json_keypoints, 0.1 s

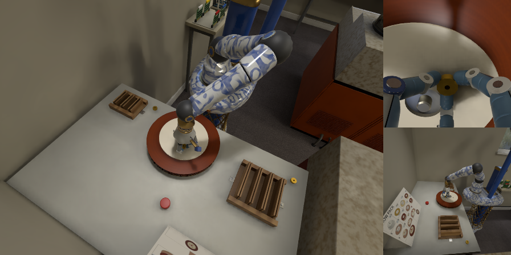R 462 39 85, 0 0 -100, 56 -83 0, 19, tips 0 -17 145, 15 9 145, -16 9 145. Base. Camera 819 199 810, -53 -20 -82, -46 88 8
{"arm": {"points": [461.5, 39.1, 205.4, 450.6, 55.4, 85.4, 472.6, 22.6, 85.4], "thumb": [0.0, -17.2, 144.9], "index": [15.2, 9.0, 144.9], "middle": [-16.2, 8.6, 145.0]}, "base": [0.0, 0.0, 0.000]}

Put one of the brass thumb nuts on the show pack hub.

{"arm": {"points": [461.2, 38.4, 205.2, 460.5, 51.5, 85.3, 463.0, 26.8, 85.1], "thumb": [0.0, 3.8, 132.9], "index": [-12.2, -7.0, 125.3], "middle": [11.4, -8.6, 124.9]}}
